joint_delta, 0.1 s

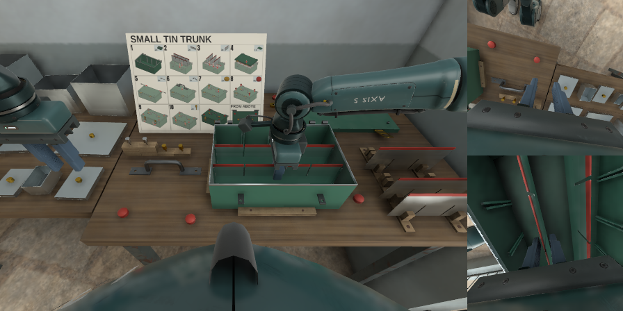R joints 98 31 -110 105 -87 74 -18, 428 -108 872, -1 0 -100, 100 0 -1, 20. L joints -28 116 31 124 109 -78 45, 354 307 990, 0 0 -100, 0 100 0, 30. Torso joints 360. Base. Head 0 48. Camera 108 0 1286, 67 0 -74, 0 -100 0

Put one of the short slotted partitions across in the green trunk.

R509503507504510510499500 L500499500500500500500500 B500500500 E500500
